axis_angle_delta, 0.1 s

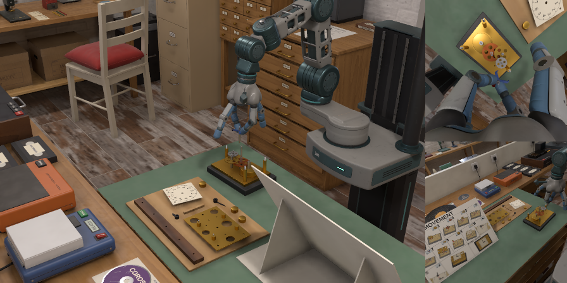R 409 -131 967, 12 1 -99, 10 -100 0, 0, tips 0 -10 156, 97 0 156, 0 9 156, -97 0 156. Base. Camera 1292 1094 1725, -47 -75 -47, -84 54 -1

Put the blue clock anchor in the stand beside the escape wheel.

position: -0.1 0.0 -3.3; rotation: -0.85 -0.24 0.46 0.4; thumb: 0.0 1.1 -0.6; index: 0.0 0.0 0.0; middle: 0.0 -1.9 -1.2; ring: 0.0 0.0 0.0
base: 0.0 0.0 0.0
